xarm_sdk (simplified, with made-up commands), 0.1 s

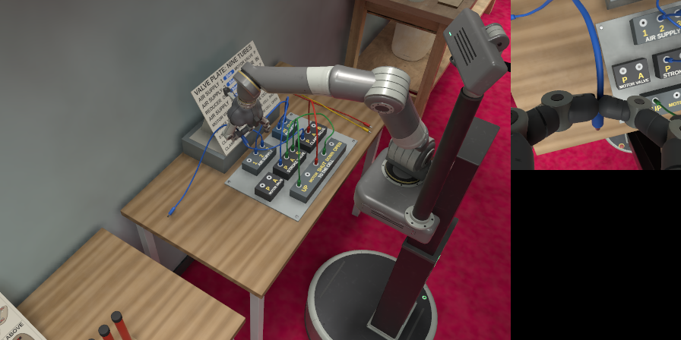R 565 240 1213, 22 -8 -97, -26 -96 2, 0, tips 0 -9 158, 30 96 176, 0 11 161, -30 94 176. Base. Camera -166 1181 2344, 39 -55 -74, -81 -58 0
arm.set_servo_cartesian([565.4, 240.4, 1213.2, 179.0, -13.3, -15.1])
arm.set_gripper_position(0)
arm.move_thumb(0.0, -9.5, 158.1)
arm.move_index(30.3, 96.3, 175.7)
arm.move_middle(0.0, 11.5, 160.9)
arm.move_ring(-30.3, 94.1, 176.4)
base.move(0.0, 0.0, 0.0)

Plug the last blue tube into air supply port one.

arm.set_servo_cartesian([602.2, 189.2, 1216.3, 179.2, -22.7, -15.6])
arm.move_thumb(0.0, 7.7, 145.7)
arm.move_index(30.3, 95.1, 175.8)
arm.move_middle(0.0, -17.3, 140.0)
arm.move_ring(-30.3, 94.3, 176.8)
